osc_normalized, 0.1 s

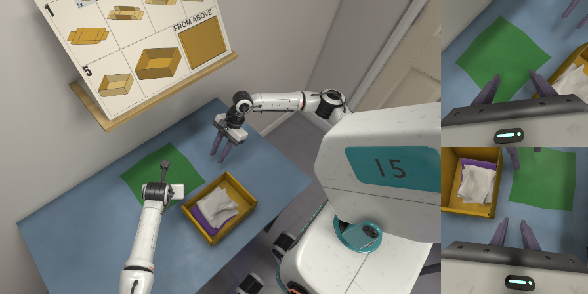R 546 -67 71, 4 42 -91, 100 -10 0, 35. L 578 150 57, 32 -31 -89, -71 -71 -1, 83. Base. Camera 184 331 969, 36 -41 -84, -73 -68 2

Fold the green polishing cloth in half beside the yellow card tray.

[0.008, 0.050, -0.005, 0.000, 0.000, 0.000, 0.45, 0.000, 0.029, -0.001, -0.006, 0.001, -0.081, -0.17, 0.000, 0.000, 0.000]
